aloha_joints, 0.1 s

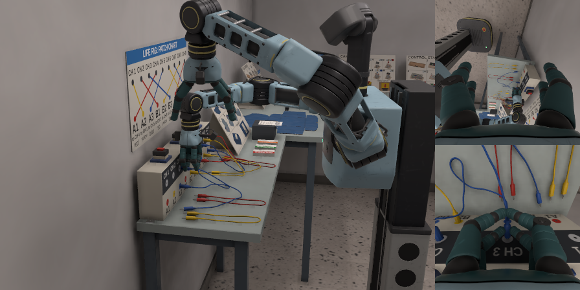R joints 94 31 -94 79 94 -89 -36, 542 -144 118, -1 0 -100, 10 99 0, 0, tips 18 -7 129, 19 4 128, -19 11 130, -19 -11 130. L joints 152 49 -123 82 -45 105 36, 437 274 404, 2 -20 -98, 100 8 0, 112, tips 19 66 131, 19 -66 131, -19 -66 131, -19 66 131. Torso joints 698. Base. Camera 289 1290 638, 11 -95 -29, -99 -11 -1
[2.649, 0.857, -2.154, 1.432, -0.784, 1.834, 0.621, 1.00, 0.019, 0.066, 0.131, 0.019, -0.066, 0.131, -0.019, -0.066, 0.131, -0.019, 0.066, 0.131, 1.644, 0.540, -1.639, 1.384, 1.643, -1.554, -0.629, 0.00, 0.018, -0.007, 0.129, 0.019, 0.004, 0.128, -0.019, 0.011, 0.130, -0.019, -0.011, 0.130, 0.698, 0.000, 0.000, 0.000]

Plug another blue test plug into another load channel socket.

[2.641, 0.850, -2.155, 1.421, -0.784, 1.832, 0.616, 1.00, 0.019, 0.066, 0.131, 0.019, -0.066, 0.131, -0.019, -0.066, 0.131, -0.019, 0.066, 0.131, 1.638, 0.514, -1.638, 1.323, 1.639, -1.552, -0.662, 0.00, 0.018, 0.008, 0.121, 0.019, -0.018, 0.113, -0.019, -0.016, 0.114, -0.019, 0.016, 0.114, 0.698, 0.000, 0.000, 0.000]
